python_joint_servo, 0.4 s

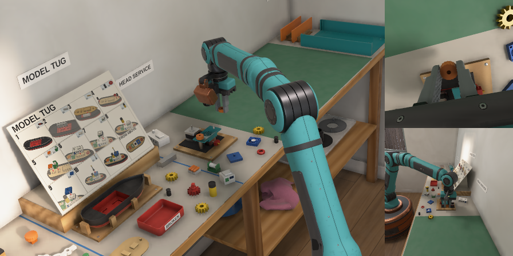R joints 8 27 71 0 82 -122, 913 -123 90, 0 0 -100, -92 -40 0, 24. Camera -713 709 1051, 80 -35 -49, -46 -88 -12
arm.servo_j([0.144, 0.467, 1.243, 0.002, 1.428, -2.130])
arm.gripper.move(0.024)

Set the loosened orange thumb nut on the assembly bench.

arm.servo_j([0.184, 0.536, 1.147, 0.005, 1.458, -1.836])
arm.gripper.move(0.020)
